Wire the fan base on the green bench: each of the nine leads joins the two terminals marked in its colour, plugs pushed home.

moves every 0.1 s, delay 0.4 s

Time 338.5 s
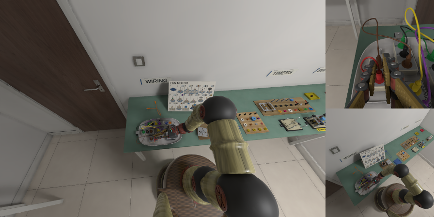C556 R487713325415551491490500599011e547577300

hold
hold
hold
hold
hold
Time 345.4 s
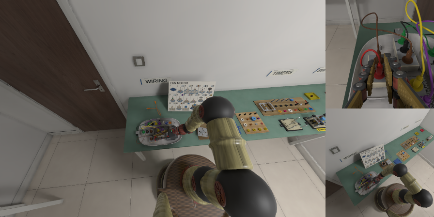C556 R488716325414551492490500599018e548580302

R501503500500501501500
hold
hold
R501499499
R501497499
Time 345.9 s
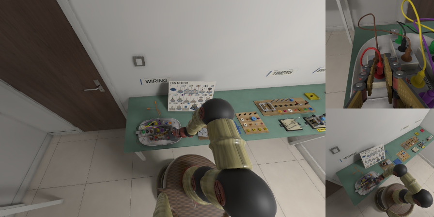C556 R488717325412547498498500600017e549583302

R498497499
R496497499
R495498498
R495498498
R497498499
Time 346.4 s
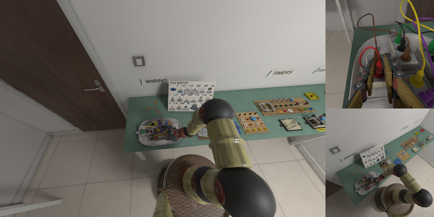C556 R488717325412547499498500600017e549583302

R499497500
R501497500
hold
hold
hold
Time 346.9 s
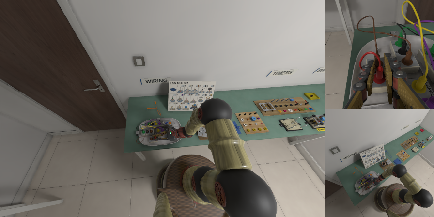C556 R485717324412547499498500600017e547583301

R501498499500500500483
hold
hold
hold
hold
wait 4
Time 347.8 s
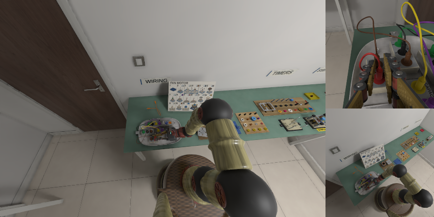C556 R485717325412547499499500600014e547582301

hold
hold
hold
hold
hold
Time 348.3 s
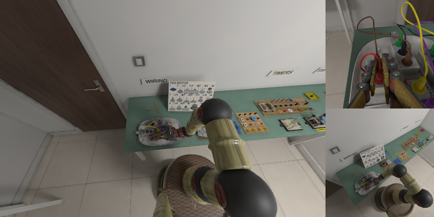C556 R485717325412547499498500600010e547582301

R501500499
R501503499
R501505499
R501508500
hold
R501508500
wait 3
